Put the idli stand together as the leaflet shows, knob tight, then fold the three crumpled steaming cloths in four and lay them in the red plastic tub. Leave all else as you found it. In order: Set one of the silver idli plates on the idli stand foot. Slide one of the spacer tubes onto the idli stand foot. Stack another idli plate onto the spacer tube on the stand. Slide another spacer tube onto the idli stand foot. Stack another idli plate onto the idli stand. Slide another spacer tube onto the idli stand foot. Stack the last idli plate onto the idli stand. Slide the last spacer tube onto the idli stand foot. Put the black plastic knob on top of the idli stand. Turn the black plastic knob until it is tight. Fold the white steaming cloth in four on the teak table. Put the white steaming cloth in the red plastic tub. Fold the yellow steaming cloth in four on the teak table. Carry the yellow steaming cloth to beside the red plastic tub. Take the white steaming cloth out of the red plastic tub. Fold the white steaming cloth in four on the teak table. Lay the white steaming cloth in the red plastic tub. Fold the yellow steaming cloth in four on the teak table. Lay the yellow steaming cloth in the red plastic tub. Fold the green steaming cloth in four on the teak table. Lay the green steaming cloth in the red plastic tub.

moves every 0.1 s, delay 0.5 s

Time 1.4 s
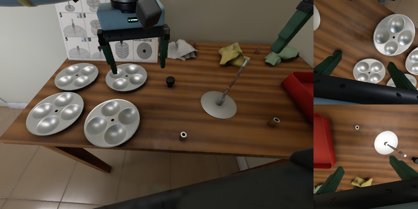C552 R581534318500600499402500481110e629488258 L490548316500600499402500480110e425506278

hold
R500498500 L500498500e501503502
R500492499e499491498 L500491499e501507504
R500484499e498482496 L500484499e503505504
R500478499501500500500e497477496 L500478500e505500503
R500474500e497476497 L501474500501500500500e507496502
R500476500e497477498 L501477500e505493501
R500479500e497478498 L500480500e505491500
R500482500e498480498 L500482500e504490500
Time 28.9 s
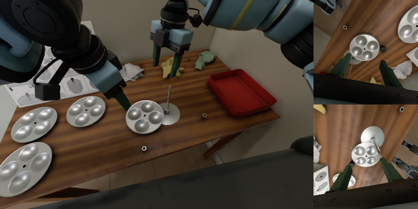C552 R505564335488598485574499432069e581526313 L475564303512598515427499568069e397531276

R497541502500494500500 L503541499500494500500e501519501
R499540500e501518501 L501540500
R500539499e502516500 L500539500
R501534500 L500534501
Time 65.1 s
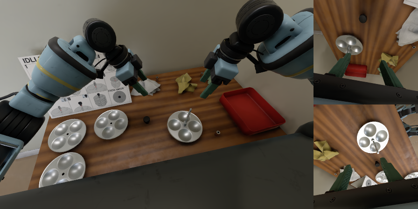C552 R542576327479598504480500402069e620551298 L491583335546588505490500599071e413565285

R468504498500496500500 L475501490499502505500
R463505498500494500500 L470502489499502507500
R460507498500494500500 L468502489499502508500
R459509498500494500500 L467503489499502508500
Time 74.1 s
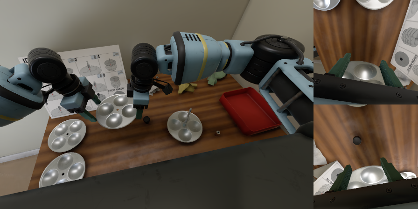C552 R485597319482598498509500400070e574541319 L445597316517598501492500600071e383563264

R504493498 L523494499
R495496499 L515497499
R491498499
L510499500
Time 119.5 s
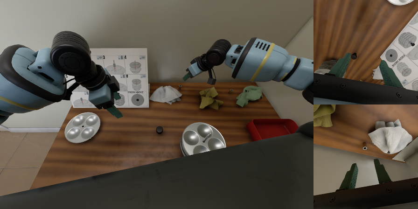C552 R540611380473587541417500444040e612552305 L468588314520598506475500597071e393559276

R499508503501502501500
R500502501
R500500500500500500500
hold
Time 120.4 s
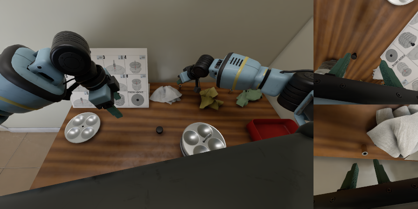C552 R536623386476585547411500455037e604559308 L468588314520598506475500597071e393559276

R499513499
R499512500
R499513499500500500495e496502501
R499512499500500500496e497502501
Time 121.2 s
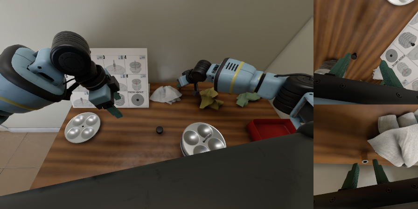C552 R536631386476585547411500455031e602563308 L468588314520598506475500597071e393559276

hold
hold
R500500500500500500470
hold
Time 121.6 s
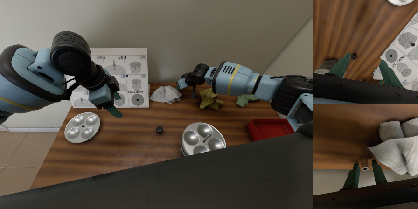C552 R535634385476585547411500455030e601564308 L468588314520598506475500597071e393559276

hold
hold
hold
hold
R500490500
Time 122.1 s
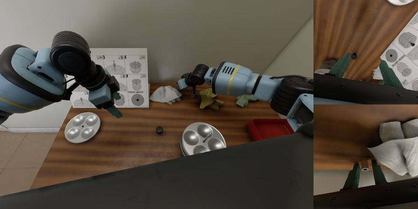C552 R535635385476585547411500455015e601564308 L468588314520598506475500597071e393559276

R500480499
R501472499
R501470497500499500500
R500467494500494500500
R500467491500488500500
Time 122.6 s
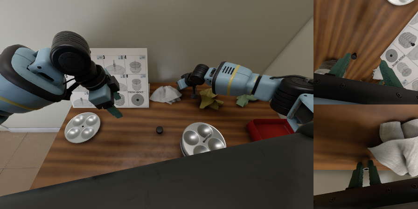C552 R535633385476585547411500455014e602563307 L468588314520598506475500597071e393559275

R501467488500484500500e515483495
R502469484500483500500e517482493
R503470481500483500500
R503473479499484500500
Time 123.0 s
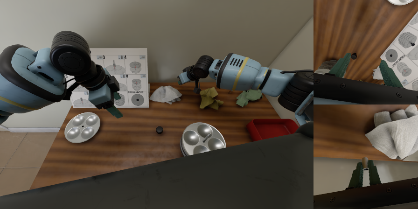C552 R536620384474585546413500451014e606558307 L468588314520598506475500597071e393559276

R503474479499484500500
R503477479500484500500
R502480480500484500500
R502483481500483500500
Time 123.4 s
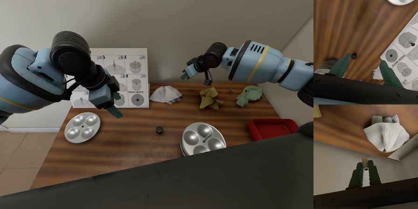C552 R537606377464585539427501431014e614551304 L468588314520598506475500597071e393559276

R502486482500483500500
R502487482499484500500
R501488482499484500500
R500488481500484500500
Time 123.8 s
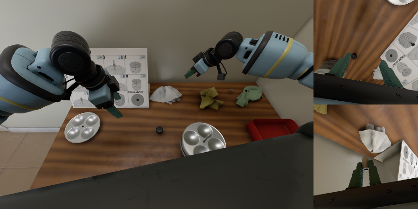C552 R538595368455585529446501416014e620547299 L468588314520598506475500597071e393559276

R499489481500484500500
R499490481500484500500e502494498
R499492481500484500500
R499493482500484500500
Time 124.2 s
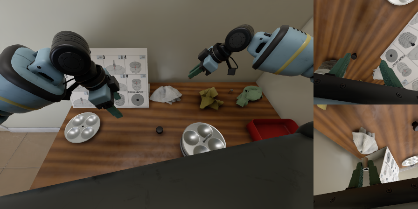C552 R539589360449585516470500405014e623546297 L468588314520598506475500597071e393559276

R498496483499485500500
R498496485500487500500
R499499488500490500500
R499500492500493500500
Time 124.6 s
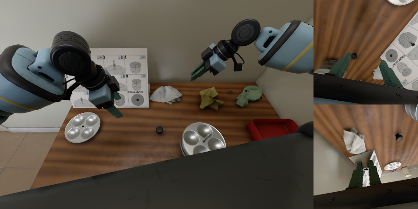C552 R539585351447585504494501400014e624544296 L468588314520598506475500597071e393559276

R499500496
hold
hold
B499501499
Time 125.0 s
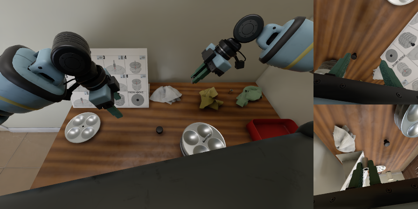C552 R538584345447585493514500401014e624545296 L468588314520598506475500597071e393559276

B493505490
B482513473
R500498497 B472522456
B465528445
B462529441
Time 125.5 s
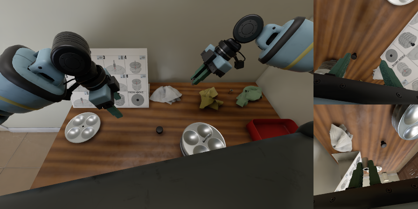C552 R538584344447585491517500401014e624545296 L468588314520598506475500597071e393559275

B464527445
B471522456
B483514473
hold
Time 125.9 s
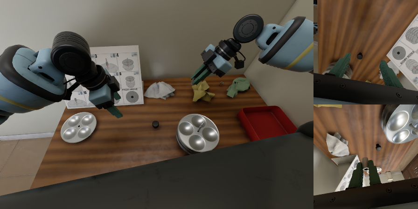C552 R538584344447585491517500401014e624545296 L468588314520598506475500597071e393559276

hold
hold
hold
hold
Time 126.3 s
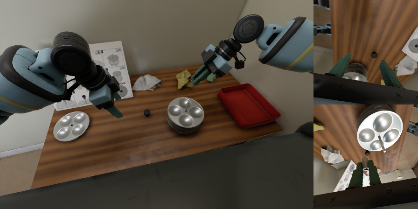C552 R538583344447585492516501401014e624545297 L468588315520598506475499597071e393559277

hold
hold
hold
hold
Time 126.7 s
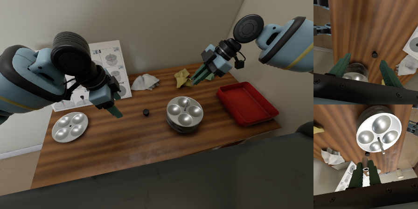C552 R538584344447585491517500401014e624545296 L468588314520598506475500597071e393559275

hold
R494500491500497500500
R489501482500493500500
R486502475500489500500
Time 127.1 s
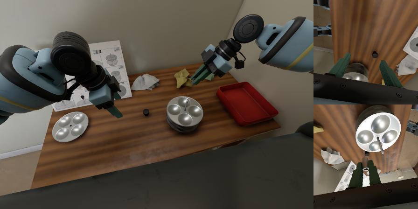C552 R538584344447585491517500401014e624545296 L468588314520598506475500597071e393559275

R487503473500487500500
R491506476500487500500
R496508483499488500500
R500510490499493500500
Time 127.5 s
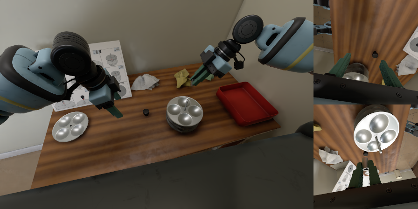C552 R536584340448585489522501402014e624545296 L468588314520598506475500597071e393559276

R501510495
R501507498
hold
hold
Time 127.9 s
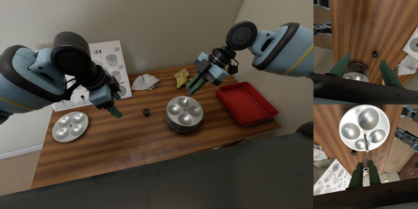C552 R532586330451585479540500408014e622547297 L468588314520598506475500597071e393559276

hold
R501500500
R501501501
R501503501
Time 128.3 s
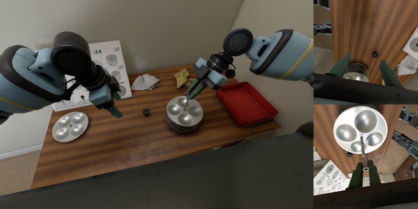C552 R532589328451585478541500409014e623548297 L468588314520598506475500597071e393559276

R500504501
R500504501
R500504501
R500505501
R500505500
R500505500
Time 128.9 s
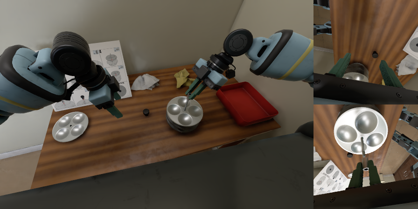C552 R532590329451585478541500409014e623548296 L468588314520598506475500597071e393559276

R500504500
R500504500
R500503500
hold
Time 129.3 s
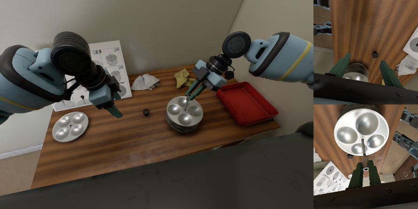C552 R532592329451585478541500409014e623549297 L468588314520598506475500597071e393559276

hold
R500504500
R500507500
R500511500e500500500
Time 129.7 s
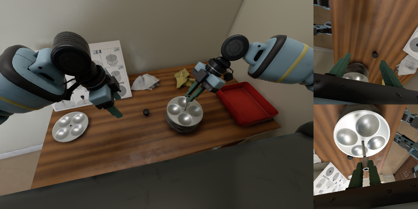C552 R532594329451585478541500409014e623550296 L468588314520598506475500597071e393559276

R500513500
R500514500
R500515499
R500514500
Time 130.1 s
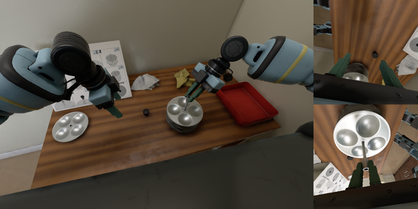C552 R532595329451585478541500409014e623550296 L468588314520598506475500597071e393559276

R500513500
R500514500
R501514500
R501511500
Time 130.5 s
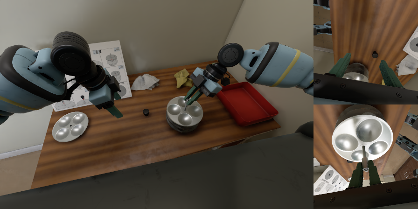C552 R532601329451585478541500409014e623552296 L468588314520598506475500597071e393559276

R500507500
R500503500500500499500
hold
hold
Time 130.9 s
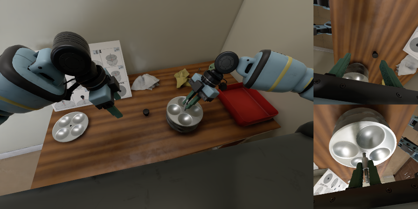C552 R532607329451584478541500409014e622554296 L468588314520598506475500597071e393559276

hold
R500500500500499500526
hold
hold
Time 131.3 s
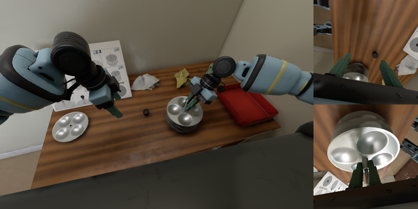C552 R532610329452585478541500409014e622555296 L468588314520598506475500597071e393559276

hold
hold
hold
hold
hold
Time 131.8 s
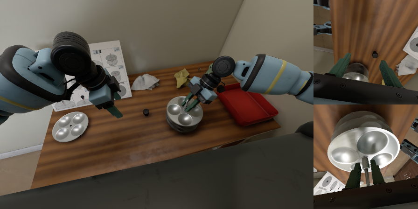C552 R532610329452585478542500409038e622555296 L468588314520598506475500597071e393559276

R506492502500500500508
R512482505501501500518
R514472507501502498500
R514466507502502495510
R512460510504504491500e501476503
R509458511505506487503
R501469510504506488500
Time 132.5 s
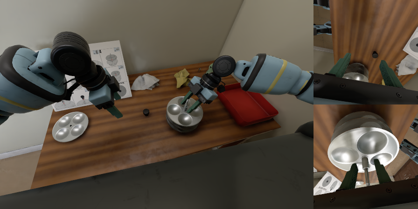C552 R534607330452585478542500409050e623553295 L468588314520598506475500597071e393559276

R493481507503505490500
R480489504502505492500
R468492500502505493500
R460495497502504494500
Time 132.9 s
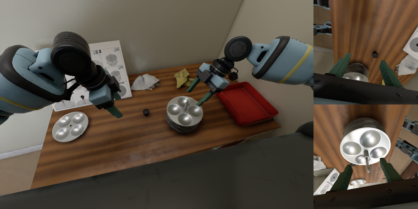C552 R540591334460590485537501407070e624544296 L468588314520598506475500597071e393559276

R459497495501504496500
R464499495501503497500e469493518
R472499496501502497500
R484500498
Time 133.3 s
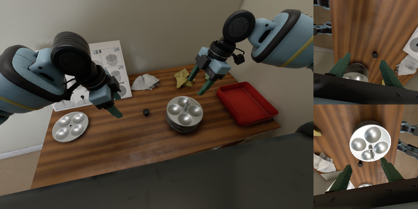C552 R534583336473596492529500404070e614540304 L468588314520598506475500597071e393559276

R496500499
hold
hold
B501500501
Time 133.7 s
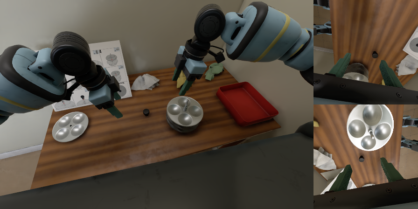C552 R518582334479598495524500403070e601537312 L468588314520598506475500597071e393559276

R499500500 B503503508
B507509522
B513516537
B517522550
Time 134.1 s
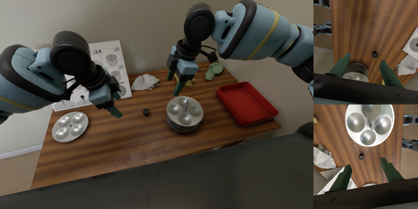C552 R515582333480598496523500403070e600537312 L468588314520598506475500597071e393559276

B520526560
B523529567
B523529569
B522529568
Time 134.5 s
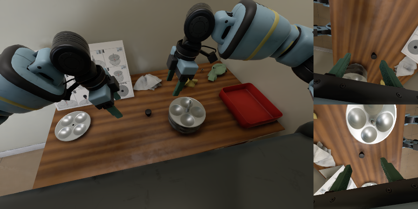C552 R515582334479598496523501403070e596538315 L467588314520598506474499597071e390559275

B521527563
B518523554
B514517542
B509511528
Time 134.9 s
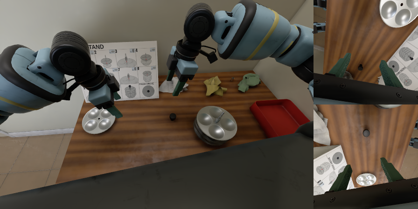C552 R515582333480598495523500403070e595537316 L468588314520598506474500597071e389559273

B504505513
hold
hold
hold
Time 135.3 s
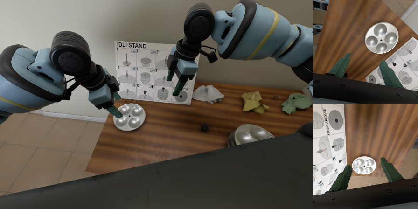C552 R516582333480598495523500403070e599537314 L468588314521598506475500597071e392559274

hold
hold
hold
hold
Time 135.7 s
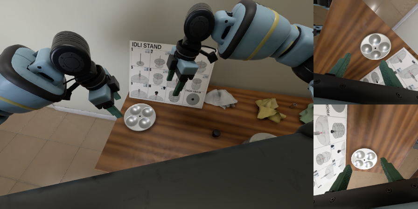C552 R515582333480598496523500403070e600537312 L468588314521598506475500597071e393559276

R497509501 L498507503
R493519502 L495516507500501500500
R489528503500501500500 L492524510
R487533504 L491529512500501500500
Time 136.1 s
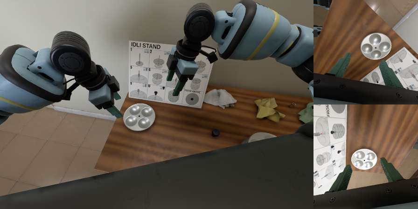C552 R515582333480598496523500403070e600537312 L468588314520598506475500597071e393559276

R486536504500501500500 L490531513
R486536503 L490531513500502500500
R486536503e487514503 L490530513
R487537504500501500500 L490531513500501500500
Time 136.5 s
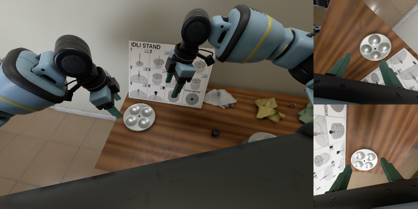C552 R513587334480598496523500403070e598541313 L466592316520598505476500597071e392562274

R487536504 L490531513500501500500
R487535503 L491530512
R490526503 L493523509501501501500
R493517502500501500500 L496514506
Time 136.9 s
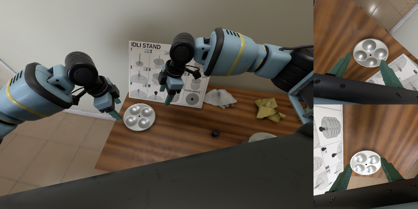C552 R507603335480598495522500402070e592549315 L462606322521598504478500597071e392567271

R497508501 L498507503
R499503500
hold
hold
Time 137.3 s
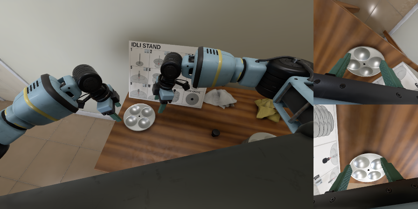C552 R501619337480598495521499402070e586556316 L458619327521598504479501598071e393572270

R500505500 L500505500
R501511500 L501510500
R501516500501500500500 L501516501499501499500
R500519500 L500520501
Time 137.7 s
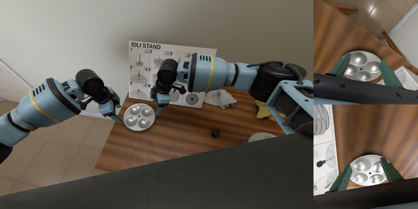C552 R500622337480598495520500402070e584557316 L457622328520598505479500598071e393572270

R499522500e497508499 L501523500
R499521500e497507499 L501521500
R499516500 L501516500
R500510500 L501510501
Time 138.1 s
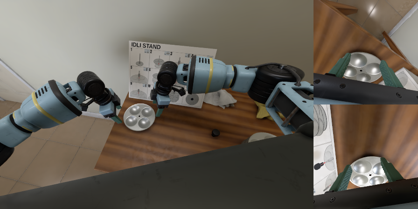C552 R500626337480598496520500402070e584560315 L457626328521598504480500598071e394574270

R500505500
hold
hold
L500500500
